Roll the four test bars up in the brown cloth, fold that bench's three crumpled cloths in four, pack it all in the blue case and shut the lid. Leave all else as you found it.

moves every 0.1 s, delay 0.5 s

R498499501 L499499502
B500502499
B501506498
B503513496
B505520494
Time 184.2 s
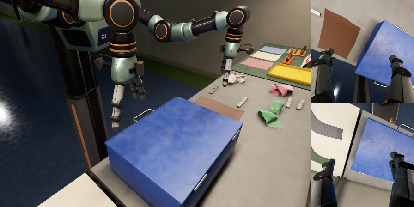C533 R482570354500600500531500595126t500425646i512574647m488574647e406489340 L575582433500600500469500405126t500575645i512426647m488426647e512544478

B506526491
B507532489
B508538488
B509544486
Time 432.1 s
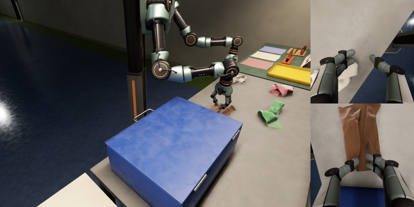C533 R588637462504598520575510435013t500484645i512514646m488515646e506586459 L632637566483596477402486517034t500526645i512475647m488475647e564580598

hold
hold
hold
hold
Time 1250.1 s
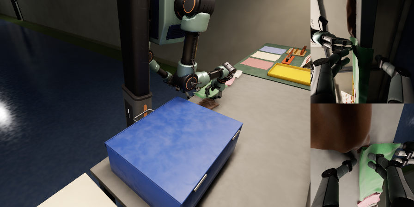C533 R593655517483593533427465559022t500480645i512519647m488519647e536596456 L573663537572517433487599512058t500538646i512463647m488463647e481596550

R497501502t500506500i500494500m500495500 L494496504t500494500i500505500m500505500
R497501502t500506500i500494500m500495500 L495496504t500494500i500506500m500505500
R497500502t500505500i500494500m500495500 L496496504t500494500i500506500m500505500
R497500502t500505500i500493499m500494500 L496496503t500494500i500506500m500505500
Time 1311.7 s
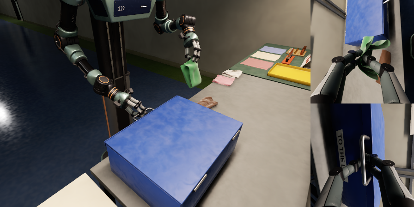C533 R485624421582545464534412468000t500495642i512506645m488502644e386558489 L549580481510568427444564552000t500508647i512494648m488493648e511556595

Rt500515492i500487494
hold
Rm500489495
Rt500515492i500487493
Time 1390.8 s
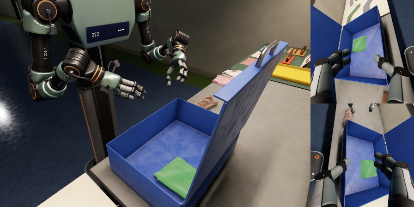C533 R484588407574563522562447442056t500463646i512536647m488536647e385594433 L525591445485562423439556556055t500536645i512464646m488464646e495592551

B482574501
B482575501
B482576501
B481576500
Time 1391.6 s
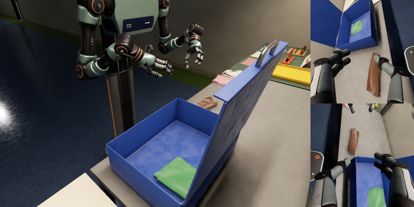C533 R514588462574563522562447442056t500463646i512536647m488536647e416594487 L555591500485561422439556556055t500536645i512464646m488464646e525592606

B482573500
B482574501
B482572501
B483569501
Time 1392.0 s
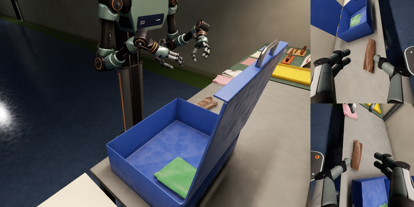C533 R531588491574563523562447443056t500463646i512536647m488536647e432594516 L571591529485561422439556556055t500536645i512464646m488464646e541592635

B483567500
B484566500
B485561501
B486559501
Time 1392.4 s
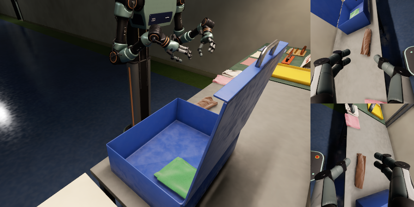C533 R546588519574563523563447443056t500463646i512536647m488536647e447594544 L586591557486561422439556556055t500536645i512464646m488464646e556592663

B486558501
B487554500
B487550500
B488547500
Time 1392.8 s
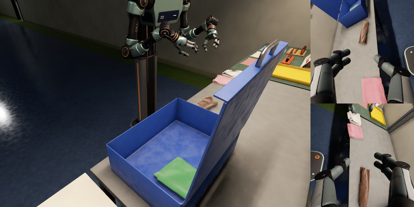C533 R560588545574563523563447443056t500463646i512536647m488536647e461594568 L600591583485561422439556556055t500536645i512464646m488464646e569592688

B489544501
B490540501
B491536500
B492532500
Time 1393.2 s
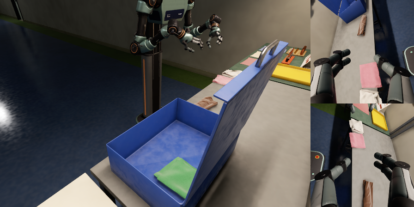C533 R572588566574563523563447443056t500463646i512536647m488536647e472594589 L612591605486561422439556556055t500536645i512464646m488464646e581592709

B493528500
B494524500
B496519500
B497515500
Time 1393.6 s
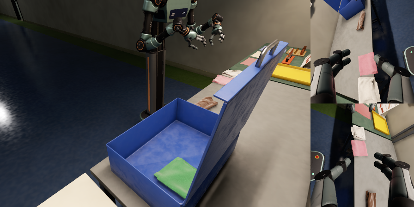C533 R581588583574563523563447443056t500463646i512536647m488536647e481594605 L621591621486561422439556556055t500536645i512464646m488464646e589592725

B497511500
B498506500
hold
hold
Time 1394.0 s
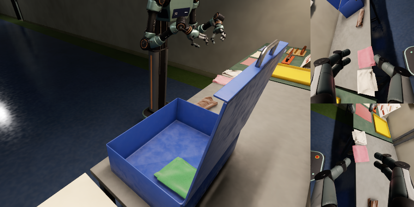C533 R586588593574563523563447443056t500463646i512536647m488536647e486594614 L626591632486561422439556556055t500536645i512464646m488464646e594592734

hold
hold
hold
hold
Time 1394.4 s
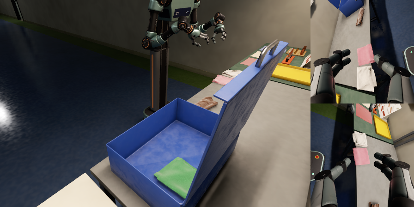C533 R588588597574563523563447443056t500463646i512536647m488536647e487594617 L628591635486561422439556556055t500536645i512464646m488464646e595592737

R501512501497500497500 L499512499498499497500
R504526499495499495500 L499524496496499495500
R504533499494499493500 L498530495495499494500
R505532499494499493500 L498530496494499493500
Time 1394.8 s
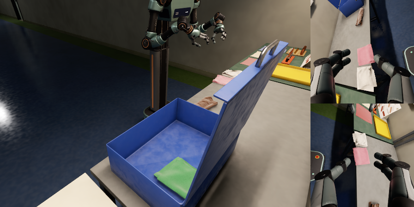C533 R588588596574563523563447443056t500463646i512536647m488536647e487594617 L628591635486562422439556556055t500536645i512464646m488464646e595592737

R505531499494500494500 L499530496495499493500
R505531499494500494500 L500530495495498494500
R505532499494500493500 L500530495495498494500
R505533499494499493500 L499530495495498493500
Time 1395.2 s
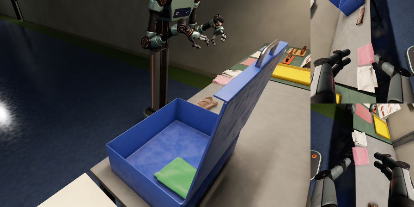C533 R590595596577560521561442446056t500463646i512536647m488536647e484594625 L628597634489559420441561553055t500536645i512464646m488464646e586593737

R505532499494499493500 L499530495495499493500
R505532499493499494500 L499530495494499494500
R506531499493500494500 L499529496495499494500
R506532500494500494500 L500529496495498494500
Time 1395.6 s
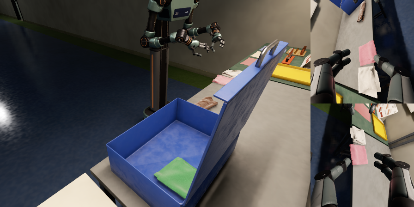C533 R592609595582555517555432452056t500463646i512536647m488536647e483593634 L628610631496553416446570547055t500536645i512464646m488464646e575593736

R506532499494500493500 L500529495495498493500
R506529499494500493500 L499528494495498493500
R506526499494500494500 L498526494495499493500
R506523499494501495500 L499523495496498493500
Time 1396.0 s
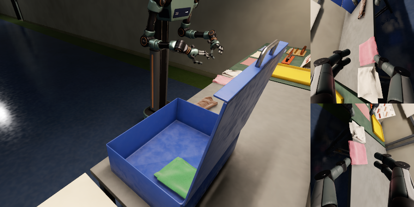C533 R595622594587548513549423459056t500463646i512536647m488536647e484593639 L628623629502547412452578540055t500536645i512464646m488464646e569593734

R507522500494502495500 L499522496496498493500
R508521501494502494500 L498521495496498493500
R508520501494502494500 L498520495495498494500
R508520500494502495500 L498519494495498494500
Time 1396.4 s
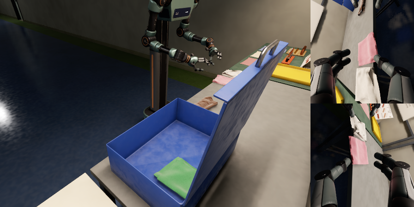C533 R598635594591540510540415466056t500463646i512536647m488536647e487594639 L628635626508540409459585533055t500536645i512464646m488464646e566593731

R508520500494502495500 L497520494495499493500
R508519500494501494500 L497520494496499493500
R508521501494501494500 L498521495496498493500
R508520500494502495500 L498520495496498493500
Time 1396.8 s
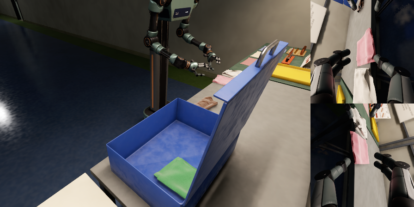C533 R601644593594533504532409472056t500463646i512536647m488536647e492594640 L628645624514533407467590527055t500536645i512464646m488464646e566594727

R508520500494502495500 L498520495496498493500
R507518500494502495500 L498518495496498493500
R504511500 L499511497
R501504501499500499500 L499504499499500498500
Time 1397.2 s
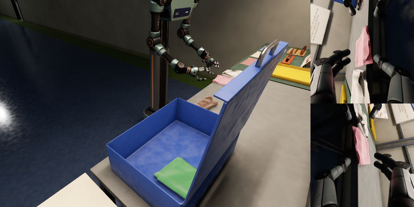C533 R605653593597525500524405480056t500463646i512536647m488536647e499596636 L627653621519525405475595520055t500536645i512464646m488464646e569595722

hold
hold
R503499497 L502499495
R507499493 L505499488
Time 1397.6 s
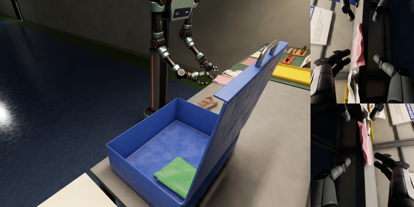C533 R608661593598517495516402486056t500463646i512536647m488536647e506596632 L627661619524517404483598513055t500536645i512464646m488464646e574596715

R509500491 L507500484
R508501492 L506501485
R508500492 L506500487
R508500492 L506500489
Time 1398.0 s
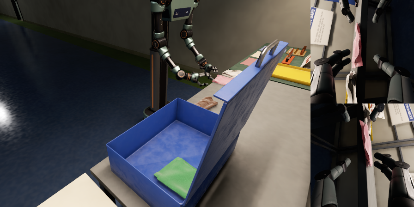C533 R608662593598517495516402487056t500463646i512536647m488536647e507596631 L627662619524517404484598513055t500536645i512464646m488464646e574596715

R508501492 L507501492
R508501492 L508502493
R507502493 L507503494
R506503495 L506503495
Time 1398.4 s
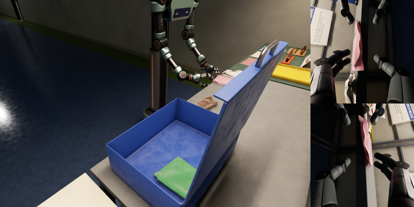C533 R612662589598517495516402487056t500463646i512536647m488536647e511596627 L630662612524517404484598513055t500536645i512464646m488464646e579596709

R503504497 L503503498
R501504499 L501504500
R499505501 L499505500
R500504501 L499505500
